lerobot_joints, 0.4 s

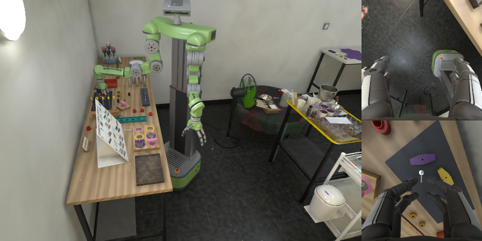R joints 52 -11 73 33 39 -117 61, 355 -545 74, 0 0 -100, 29 -96 0, 15, tips 18 -15 147, 18 15 147, -18 15 147, -18 -16 147. L joints 36 -25 82 52 54 -140 108, 397 428 143, 0 0 -100, 0 -100 0, 126, tips 18 74 147, 18 -74 147, -18 -74 147, -18 74 147. Torso joints 807. Base. Camera 1407 1015 1122, -67 -46 -58, -59 81 4
{"right_j1.pos": 51.6, "right_j2.pos": -10.7, "right_j3.pos": 73.0, "right_j4.pos": 33.2, "right_j5.pos": 39.3, "right_j6.pos": -117.5, "right_j7.pos": 61.3, "right_grip.pos": 12, "right_thumb_x.pos": 18.4, "right_thumb_y.pos": -15.3, "right_thumb_z.pos": 147.0, "right_index_x.pos": 18.4, "right_index_y.pos": 15.2, "right_index_z.pos": 147.2, "right_middle_x.pos": -18.4, "right_middle_y.pos": 15.3, "right_middle_z.pos": 146.8, "right_ring_x.pos": -18.4, "right_ring_y.pos": -15.6, "right_ring_z.pos": 146.8, "left_j1.pos": 36.2, "left_j2.pos": -25.0, "left_j3.pos": 82.0, "left_j4.pos": 52.2, "left_j5.pos": 53.8, "left_j6.pos": -139.9, "left_j7.pos": 107.7, "left_grip.pos": 100, "left_thumb_x.pos": 18.4, "left_thumb_y.pos": 74.0, "left_thumb_z.pos": 146.6, "left_index_x.pos": 18.4, "left_index_y.pos": -74.1, "left_index_z.pos": 146.5, "left_middle_x.pos": -18.4, "left_middle_y.pos": -74.1, "left_middle_z.pos": 146.5, "left_ring_x.pos": -18.4, "left_ring_y.pos": 74.1, "left_ring_z.pos": 146.5, "t1.pos": 807.1, "forward.pos": 0.0, "left.pos": 0.0, "turn_left.pos": 0.0}

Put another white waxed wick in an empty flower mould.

{"right_j1.pos": 51.5, "right_j2.pos": -11.0, "right_j3.pos": 73.2, "right_j4.pos": 33.4, "right_j5.pos": 39.3, "right_j6.pos": -117.5, "right_j7.pos": 61.4, "right_grip.pos": 3, "right_thumb_x.pos": 18.4, "right_thumb_y.pos": -9.3, "right_thumb_z.pos": 147.0, "right_index_x.pos": 18.4, "right_index_y.pos": 9.2, "right_index_z.pos": 147.2, "right_middle_x.pos": -18.4, "right_middle_y.pos": 10.3, "right_middle_z.pos": 146.8, "right_ring_x.pos": -18.4, "right_ring_y.pos": -9.6, "right_ring_z.pos": 146.8, "left_j1.pos": 36.2, "left_j2.pos": -25.0, "left_j3.pos": 82.0, "left_j4.pos": 52.2, "left_j5.pos": 53.8, "left_j6.pos": -139.9, "left_j7.pos": 107.7, "left_grip.pos": 100, "left_thumb_x.pos": 18.4, "left_thumb_y.pos": 74.0, "left_thumb_z.pos": 146.6, "left_index_x.pos": 18.4, "left_index_y.pos": -74.1, "left_index_z.pos": 146.5, "left_middle_x.pos": -18.4, "left_middle_y.pos": -74.1, "left_middle_z.pos": 146.5, "left_ring_x.pos": -18.4, "left_ring_y.pos": 74.1, "left_ring_z.pos": 146.5, "t1.pos": 807.1, "forward.pos": 0.1, "left.pos": 0.2, "turn_left.pos": 0.0}
